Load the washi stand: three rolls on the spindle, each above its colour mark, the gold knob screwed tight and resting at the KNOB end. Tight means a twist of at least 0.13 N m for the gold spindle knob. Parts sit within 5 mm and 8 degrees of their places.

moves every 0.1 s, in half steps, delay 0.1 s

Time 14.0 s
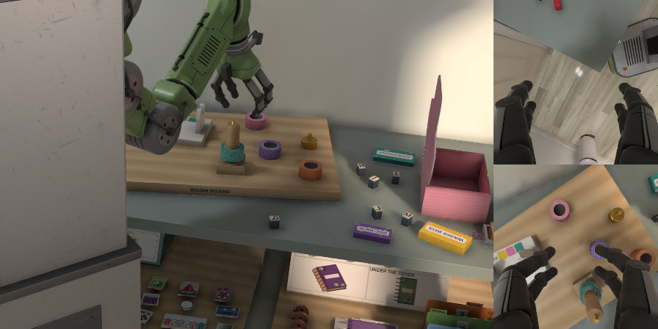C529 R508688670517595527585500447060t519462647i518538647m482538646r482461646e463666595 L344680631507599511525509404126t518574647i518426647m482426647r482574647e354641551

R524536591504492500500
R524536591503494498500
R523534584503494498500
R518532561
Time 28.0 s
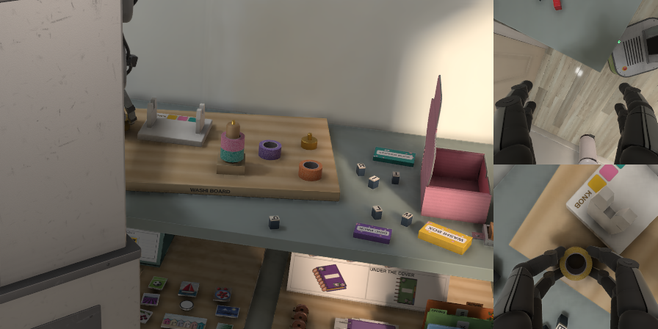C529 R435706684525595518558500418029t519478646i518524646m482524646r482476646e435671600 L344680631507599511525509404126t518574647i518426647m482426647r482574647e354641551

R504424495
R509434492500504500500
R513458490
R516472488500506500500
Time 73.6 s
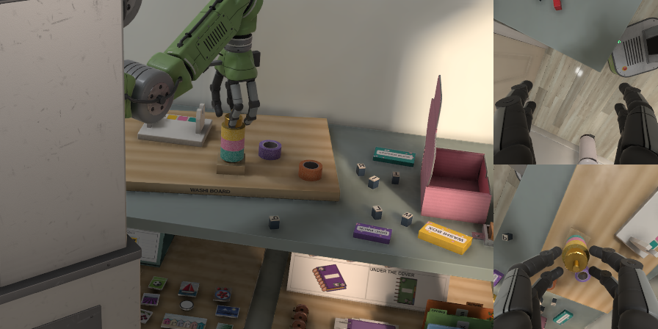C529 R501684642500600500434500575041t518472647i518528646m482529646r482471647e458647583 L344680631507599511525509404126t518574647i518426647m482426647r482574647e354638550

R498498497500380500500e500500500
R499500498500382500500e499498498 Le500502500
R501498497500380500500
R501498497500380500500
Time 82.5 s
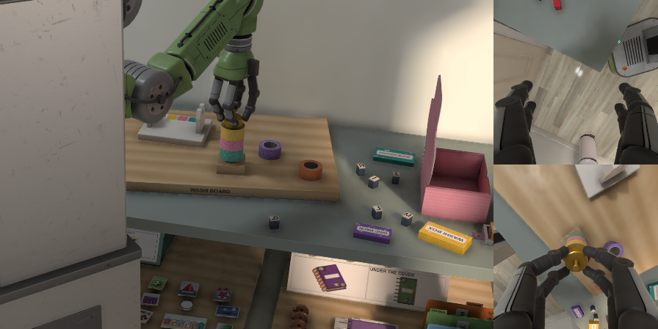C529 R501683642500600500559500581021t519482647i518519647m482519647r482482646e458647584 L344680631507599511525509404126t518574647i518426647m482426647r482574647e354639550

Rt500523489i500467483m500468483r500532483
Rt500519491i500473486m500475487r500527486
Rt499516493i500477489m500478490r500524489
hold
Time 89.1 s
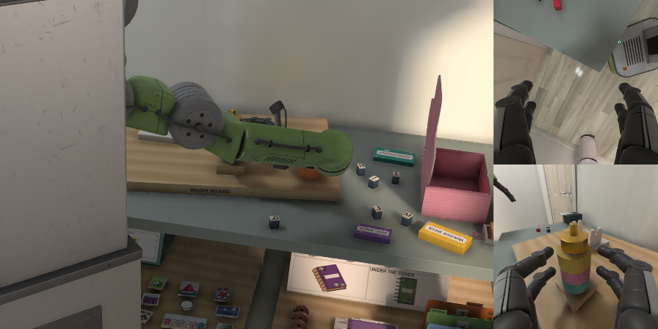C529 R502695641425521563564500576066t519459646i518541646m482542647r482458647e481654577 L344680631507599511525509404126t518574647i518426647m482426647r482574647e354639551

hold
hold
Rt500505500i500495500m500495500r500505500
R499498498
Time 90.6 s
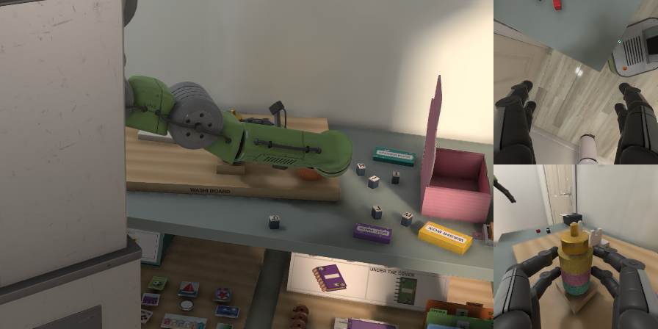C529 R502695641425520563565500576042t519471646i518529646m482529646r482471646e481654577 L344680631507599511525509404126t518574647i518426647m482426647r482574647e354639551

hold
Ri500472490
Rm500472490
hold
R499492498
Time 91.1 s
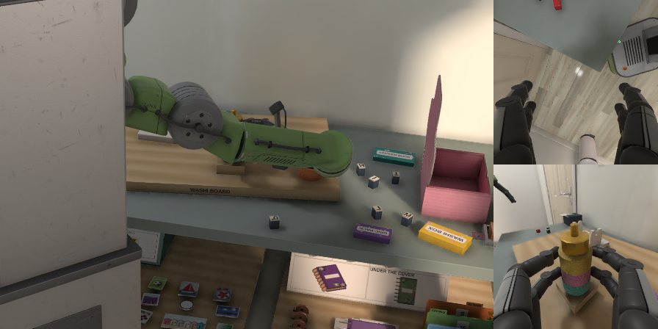C529 R502695641425520563565500576041t519472646i518529646m482529646r482471646e481654577 L344680631507599511525509404126t518574647i518426647m482426647r482574647e354639551

R499478498499500498500
R491462505498502489500
R480448517497504476500
R466448529496504463500
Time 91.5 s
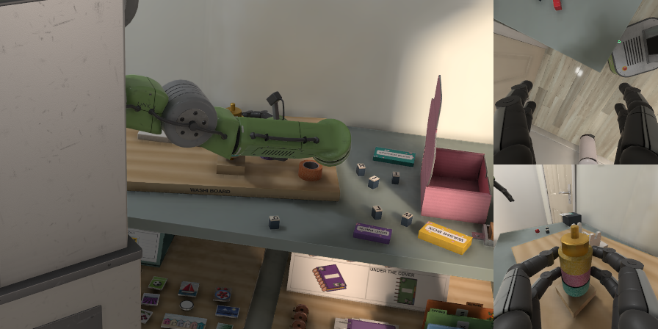C529 R500689643429528564566496575041t519472646i518529646m482529646r482471646e475653576 L344680631507599511525509404126t518574647i518426647m482426647r482574647e354639551

R457464542495506452500
R453480547493506446500
R454488548492504444500
R454490548489500443500
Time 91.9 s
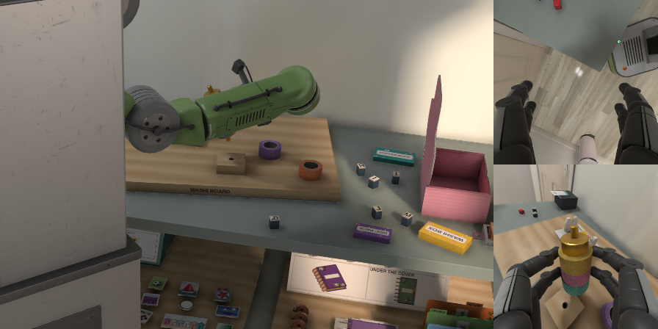C529 R491685654447556564563475574041t519472646i518529646m482529646r482471646e459656573 L344680631507599511525509404126t518574647i518426647m482426647r482574647e354639551

R455490546486500445500
R457490545485498448500
R457490545484496449500
R457492545482496450500
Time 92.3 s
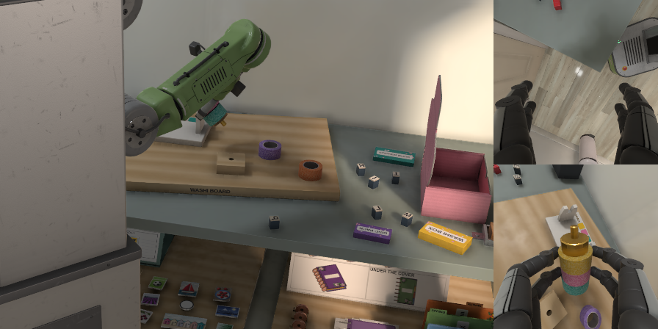C529 R482684664474579555548461579041t519472646i518529646m482529646r482471646e451657573 L344680631507599511525509404126t518574647i518426647m482426647r482574647e354639551

R457490545482496450500
R457492545479494454500
R457492545478492455500
R457494545475492454500
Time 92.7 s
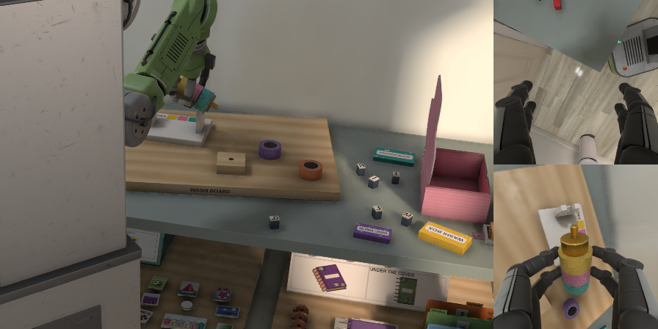C529 R473683674502591541530460587041t519472646i518529646m482529646r482471646e449656580 L344680631507599511525509404126t518574647i518426647m482426647r482574647e354639551

R456496543473492455500
R462506537476494463500
R473522525483496475500
R484528512492498486500
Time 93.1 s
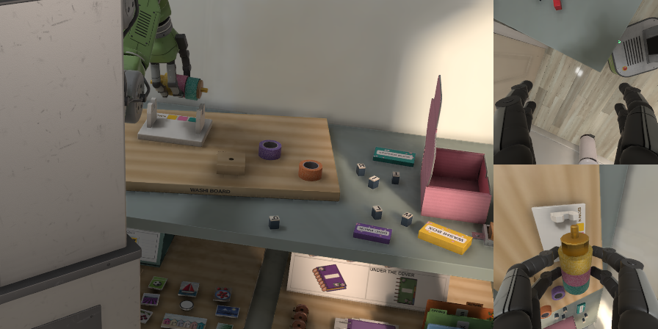C529 R466687682527593525516471594041t519472646i518529646m482529646r482471646e446653593 L344680631507599511525509404126t518574647i518426647m482426647r482574647e354639550

R494518501497498495500
hold
hold
R499498498
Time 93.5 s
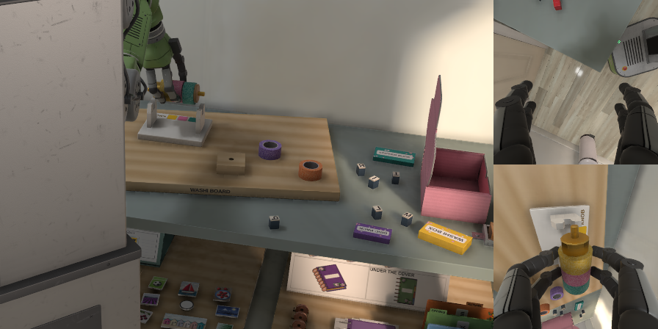C529 R466688682528593524515471595041t519472646i518529646m482529646r482471646e445653594 L344680630507599511525509404126t518574647i518426647m482426647r482574647e354639550

Re500516504
R499498498
R501496497502500499500
hold
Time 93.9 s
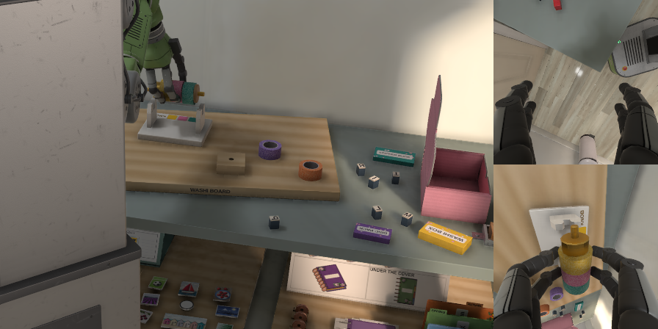C529 R466689683528593524515471594041t519472646i518529646m482529646r482471646e445655594 L344680631507599511525509404126t518574647i518426647m482426647r482574647e354639550

hold
hold
hold
R498506497
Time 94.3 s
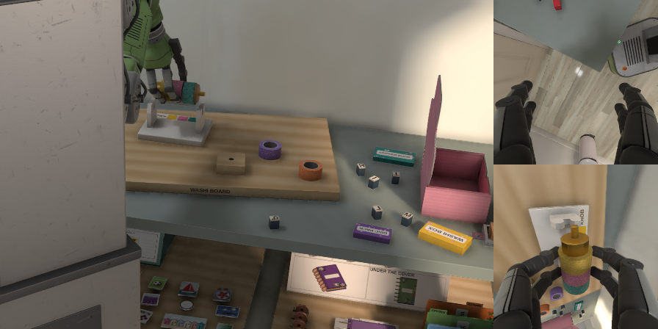C529 R466688683528593525515471594041t519472646i518529646m482529646r482471646e445655594 L344680631507599511525509404126t518574647i518426647m482426647r482574647e354639550

R498514497499500503500
R500518496
R501520497
R501524497
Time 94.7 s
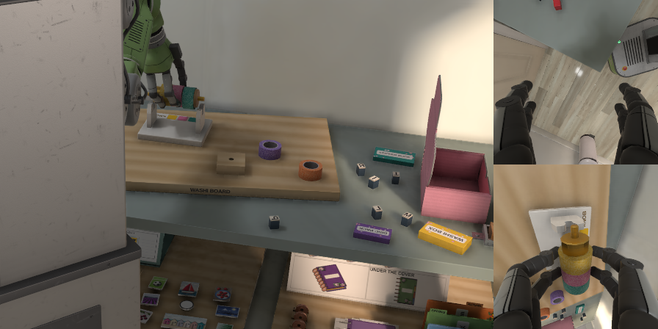C529 R466693682527593524515471595041t519472646i518529646m482529646r482471646e445656593 L344680631507599511525509404126t518574647i518426647m482426647r482574647e354639550

R499524498
R498522497502500499500
R498520497
R500514496
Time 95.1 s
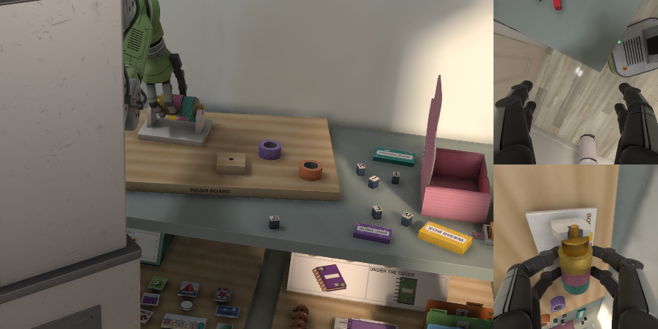C529 R465698682527593525515471594041t519472646i518529646m482529646r482471646e445658592 L344680631507599511525509404126t518574647i518426647m482426647r482574647e354639550

R501508497
hold
hold
hold
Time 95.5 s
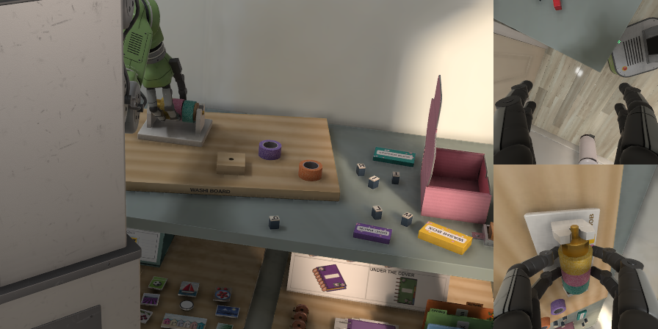C529 R466700682527593525515471594041t519472646i518529646m482529646r482471646e445658592 L344680631507599511525509404126t518574647i518426647m482426647r482574647e354639550

Rt500511497i500485496m500486496r500515496
Rt501500500i500499500m500499500r500501500
Rt500499500i500501500m500501500r500499500
Rt500499500i500501500m500501500r500499500
Rt499499500i500501500m500501500r500499500
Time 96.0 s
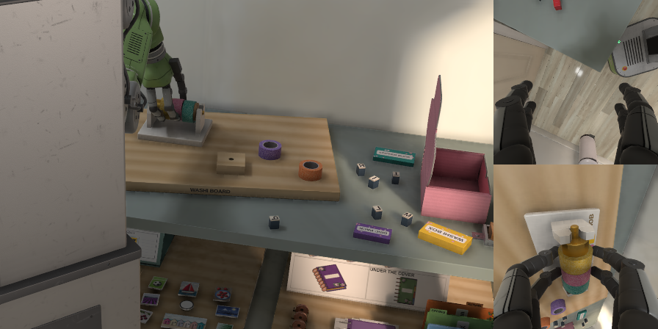C529 R466700682527593525515471594046t519469647i518531646m482531646r482469646e445658592 L344680631507599511525509404126t518574647i518426647m482426647r482574647e354639550

Rt500498500i500502500m500502500r500498500
Rt500491500i500508500m500508500r500492500
Rt500486500i500513500m500513500r500487500
Rt500490500i500510500m500510500r500490500
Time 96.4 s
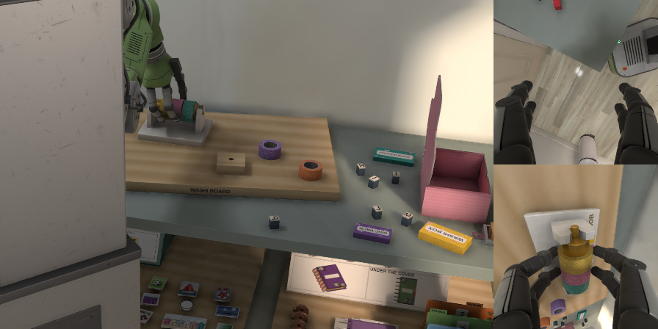C529 R466700682527593525515471594060t519461647i518538646m482538646r482462647e445658592 L344680631507599511525509404126t518574647i518426647m482426647r482574647e354639550

hold
Ri500501500
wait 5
R498492497
R497484495
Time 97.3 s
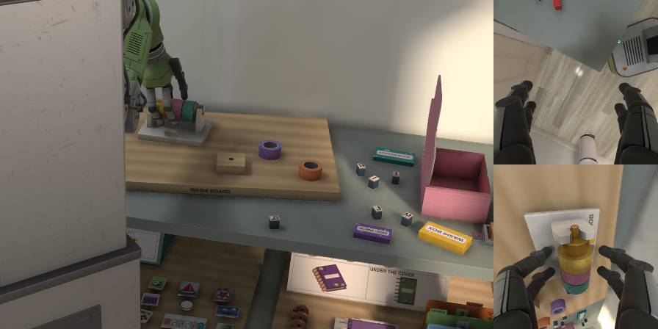C529 R466700682527593525515471594071t519456647i518543646m482543646r482457647e445658592 L344680631507599511525509404126t518574647i518426647m482426647r482574647e354639550

R496470493e499498505 Le499498503
R493452488
R493436481502500503500
R495426473502498508500
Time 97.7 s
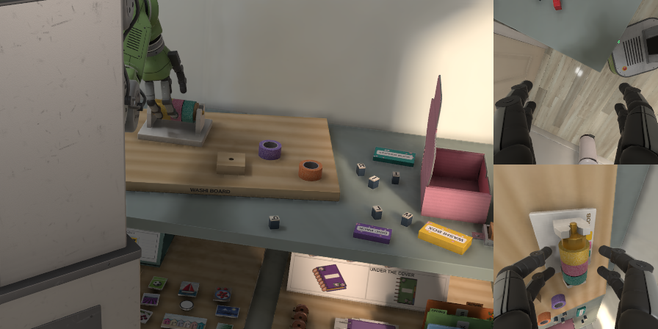C529 R464692681527593525515470594071t519456647i518543646m482543646r482457647e445656591 L344680631507599511525509404126t518574647i518426647m482426647r482574647e354639550

R497428467503496510500
R499436463503496510500
R502452468502496508500
R501468478501498506500
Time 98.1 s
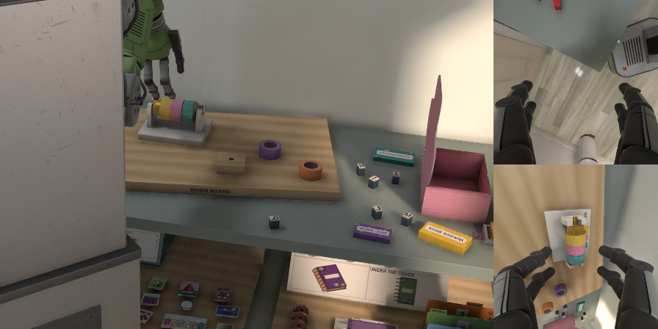C529 R464678675520594529514468594071t519456647i518543646m482543646r482457647e446652587 L344680630507599511525509404126t518574647i518426647m482426647r482574647e354639550

R499482487500500504500
R500492493
hold
hold
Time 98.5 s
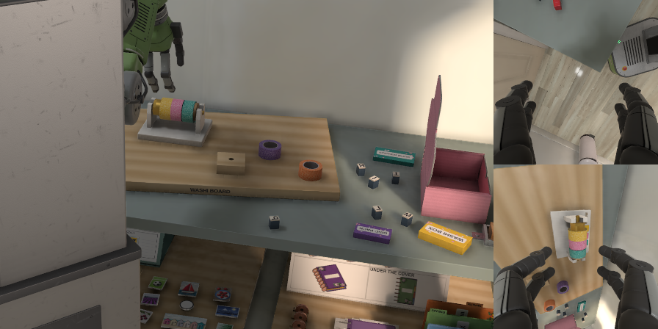C529 R464675673517594529515468594071t519456647i518543646m482543646r482457647e446651586 L344680631507599511525509404126t518574647i518426647m482426647r482574647e354639551

hold
hold
hold
hold
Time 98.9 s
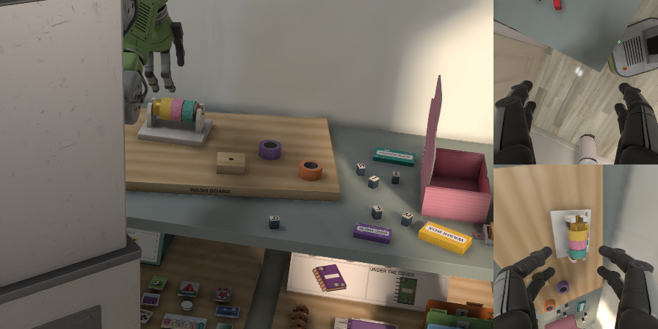C529 R464675673517594529515468594071t519456647i518543646m482543646r482457647e446651586 L344680631507599511525509404126t518574647i518426647m482426647r482574647e354639550

hold
hold
hold
hold
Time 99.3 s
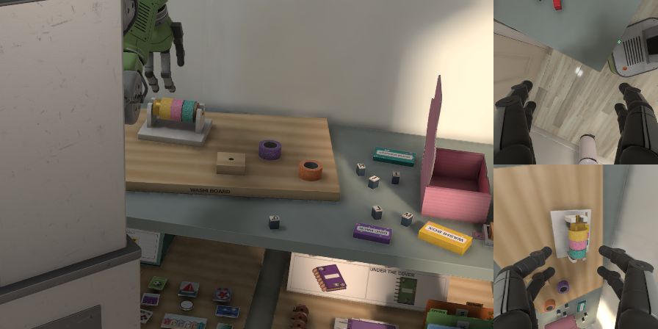C529 R464675673517594529515468594071t519456647i518543646m482543646r482457647e446651586 L344680631507599511525509404126t518574647i518426647m482426647r482574647e354639550

done
